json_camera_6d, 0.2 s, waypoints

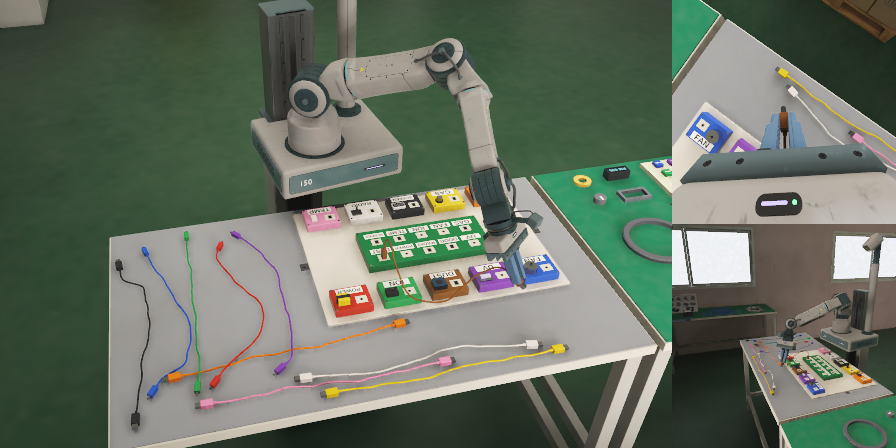R 401 115 1602, 35 86 36, -59 50 -64, 11. Base. Camera 1241, 0 -79 -62
{"arm": {"position": [0.401, 0.115, 1.602], "rotation": [0.729, -0.018, -0.684, -0.585, 0.502, -0.637], "gripper": 0.011}, "base": [0.000, 0.000, 0.000]}

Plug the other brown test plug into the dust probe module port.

{"arm": {"position": [0.386, 0.090, 1.601], "rotation": [0.713, 0.144, -0.686, -0.660, 0.467, -0.588], "gripper": 0.000}, "base": [0.000, 0.000, 0.000]}
